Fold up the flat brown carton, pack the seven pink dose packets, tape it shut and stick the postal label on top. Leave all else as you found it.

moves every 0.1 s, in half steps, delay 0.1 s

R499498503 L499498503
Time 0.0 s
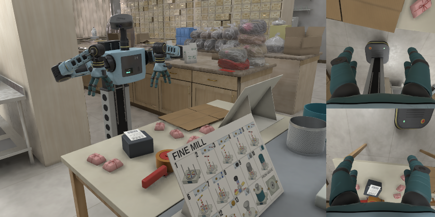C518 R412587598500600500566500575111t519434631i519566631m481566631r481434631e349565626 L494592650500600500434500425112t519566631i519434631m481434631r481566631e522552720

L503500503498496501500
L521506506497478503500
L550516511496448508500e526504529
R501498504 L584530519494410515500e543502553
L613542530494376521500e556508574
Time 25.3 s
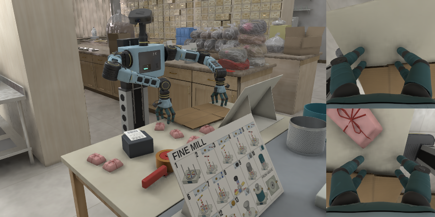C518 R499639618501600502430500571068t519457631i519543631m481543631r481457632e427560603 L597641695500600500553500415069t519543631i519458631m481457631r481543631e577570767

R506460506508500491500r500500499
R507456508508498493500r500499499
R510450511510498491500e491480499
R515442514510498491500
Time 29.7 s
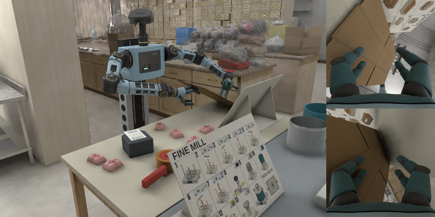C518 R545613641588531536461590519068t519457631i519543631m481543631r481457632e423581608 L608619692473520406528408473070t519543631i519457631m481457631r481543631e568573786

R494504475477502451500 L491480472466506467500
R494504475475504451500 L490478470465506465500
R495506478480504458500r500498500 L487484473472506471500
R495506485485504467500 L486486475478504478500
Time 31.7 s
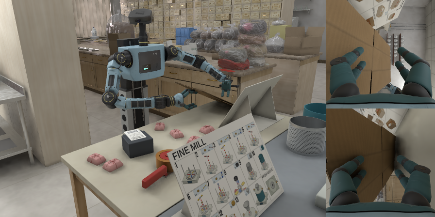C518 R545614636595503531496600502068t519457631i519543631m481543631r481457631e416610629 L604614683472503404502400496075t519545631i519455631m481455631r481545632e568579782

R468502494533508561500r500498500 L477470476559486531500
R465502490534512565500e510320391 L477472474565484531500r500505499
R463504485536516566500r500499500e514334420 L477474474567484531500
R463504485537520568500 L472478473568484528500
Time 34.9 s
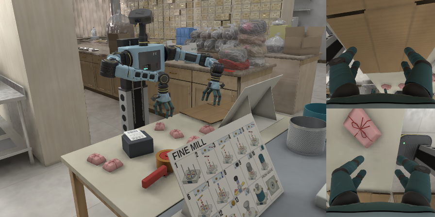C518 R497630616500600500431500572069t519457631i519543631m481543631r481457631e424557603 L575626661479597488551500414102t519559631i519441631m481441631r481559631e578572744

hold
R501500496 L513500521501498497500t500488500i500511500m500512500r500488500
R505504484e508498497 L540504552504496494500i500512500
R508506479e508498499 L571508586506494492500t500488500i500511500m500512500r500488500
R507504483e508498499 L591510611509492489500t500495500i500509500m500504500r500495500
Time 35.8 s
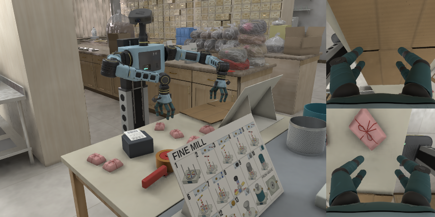C518 R499631613500600500431499572069t519457631i519543631m481543631r481457631e425556603 L593629681487599491556500417073t519544631i519455631m481455631r481545631e578569759

L606512629511492484500t500496500i500505500m500505500r500495500
L605512627512492485500t500503500i500498500m500498500r500502500
L600518619508492487500r500508500
L591528603507494489500m500494500
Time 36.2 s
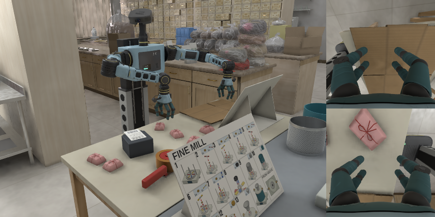C518 R499631613500600500431500572069t519457631i519543631m481543631r481457631e425556603 L611631702495600497560500420060t519538631i519463631m481463631r481537631e576566770

L572538577
L547546548
L522542522
L501534504
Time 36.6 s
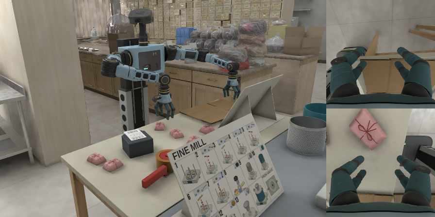C518 R499631613500600500431500572069t519457631i519543631m481543631r481457631e425556603 L624636716499600499562500421069t519543631i519458631m481458631r481543631e575567774

L484522490
L473512482
L461504471
L450500462
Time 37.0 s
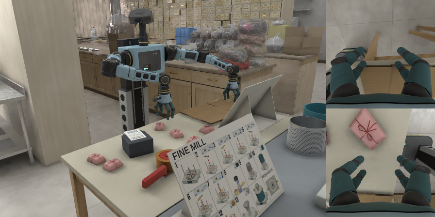C518 R499631613500600500431500572069t519457631i519543631m481543631r481457631e425556603 L623641715500600500562500421070t519543631i519458631m481457631r481543631e575568773

L441500454
L436500452
L435498450
L435498450e506500481
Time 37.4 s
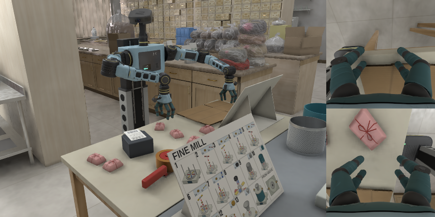C518 R499631613500600500431500572069t519457631i519543631m481543631r481457631e425556603 L615641709500600500562500421070t519543631i519458631m481457631r481543631e575568773

L435498450
L435498450
L438500453500500500500
L444500459
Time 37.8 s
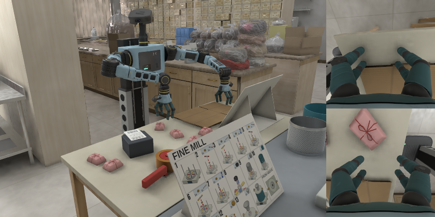C518 R499631613500600500431500572069t519457631i519543631m481543631r481457631e425556603 L605641701500600500562500421070t519543631i519458631m481457631r481543631e576569770

L455500466
L467500475
L478502484
hold
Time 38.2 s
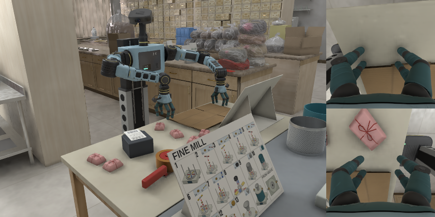C518 R499631613500600500431500572069t519457631i519543631m481543631r481457631e425556603 L597641695500600500562500422070t519543631i519458631m481457631r481543631e577570767

hold
hold
L498500501i500499500r500500501
hold
R501500497500498500500
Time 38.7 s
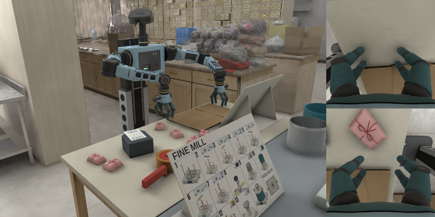C518 R499631613500600500431500572069t519457631i519543631m481543631r481457631e425556603 L596642694500600500562500422070t519543631i519457631m481457631r481543631e577570766

R515508482500492500500 L504498499
R531520467500488500500 L509498495500502500500
R539532460500486500500 L513496494
R538538462499488498500 L513498494500502500500r500501499
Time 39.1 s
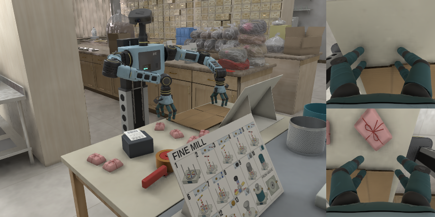C518 R502633610499600500428499569069t519457631i519543631m481543631r481457631e427557603 L597642693500600500562500421070t519543631i519457631m481457631r481543632e577570766

R527538474499492498500 L509498495
R515536489 L503498497r500500499
R508526499 L497498499
R506516504499498498500 L495498497
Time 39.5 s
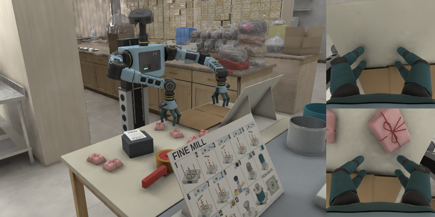C518 R506639606499600501424499566069t519457631i519543631m481543631r481457631e433560604 L599641692500600500561500421070t519543631i519457631m481457631r481543631e577571765

R506502506 L495498497
R506490506503500497500 L495498497
R504478507504500494500 L495498497
R504470505506500494500
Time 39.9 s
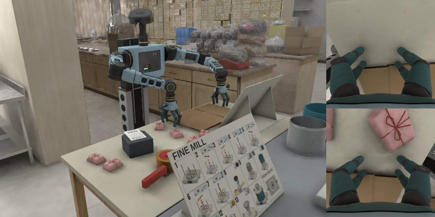C518 R507640606500600501424499565069t519457631i519543631m481543631r481457631e434561604 L598641692500600500561500421070t519543631i519457631m481457631r481543631e577571764

R502468506506500494500
R504468505506500494500
R504470505506500494500
R504474505 L495500497500502500500
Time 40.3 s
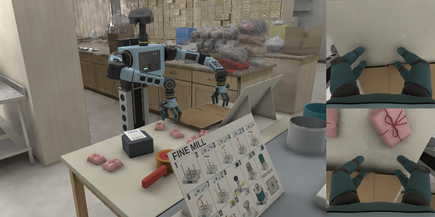C518 R508635607504600504425500566069t519457631i519543631m481543631r481457631e432560603 L598641692500600500561500421070t519543631i519457631m481457631r481542631e577571764

R502482506503498497500 Lr500501501
R502490506
hold
L495500497r500502500
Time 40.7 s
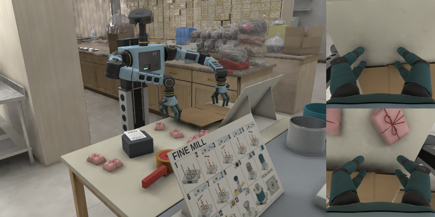C518 R508632607505600506425500566069t519457631i519543631m481543631r481457631e431559603 L598641692500600500562500421070t519543631i519457631m481457631r481542631e577571764

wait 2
R501500504511496490500 L496498499490502514500
R499502504522496482500 L498494501479502526500r500503500
R499504503532496475500 L498492501470504537500
R499504503534498470500r500498500 L498490501466504543500
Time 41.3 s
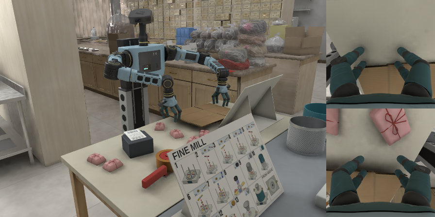C518 R508633607510599512425499566069t519457631i519543631m481543631r481458631e429560603 L598641692492600494562500422071t519543631i519457631m481457631r481542631e577571765

R499504503536498467500 L497490499463504546500
R501504504536498467500r500497500 L497490497463502546500r500503500
R501506502530498471500r500497500 L497492497465502541500t500499500
R501506504526498477500r500497500 L496494495471502533500r500503500
